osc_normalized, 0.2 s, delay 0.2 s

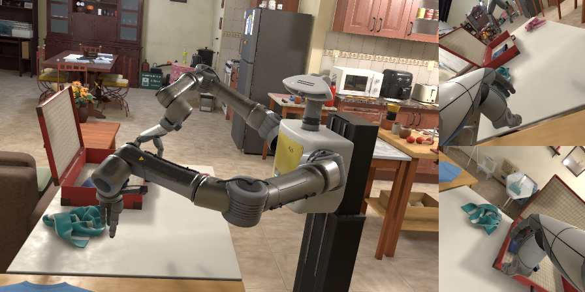R 612 -175 221, 0 0 -100, 99 -13 0, 60, tips 12 13 134, 25 89 135, 7 89 135, -12 89 131. L 735 200 151, 0 0 -100, -2 100 0, 52, tips 13 -17 134, 25 -85 136, 6 -85 135, -12 -85 131. Base. Camera 763 1329 762, -26 -92 -29, -96 24 11

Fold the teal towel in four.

[-0.006, 0.019, -0.004, -0.002, 0.001, 0.011, -0.16, 0.000, 0.000, 0.000, 0.000, 0.000, 0.000, 0.000, 0.000, 0.000, 0.000, 0.000, 0.000, 0.002, -0.002, -0.001, 0.000, 0.000, 0.000, 0.00, 0.000, 0.000, 0.000, 0.000, 0.000, 0.000, 0.000, 0.000, 0.000, 0.000, 0.000, 0.000, 0.020, 0.011, -0.015]
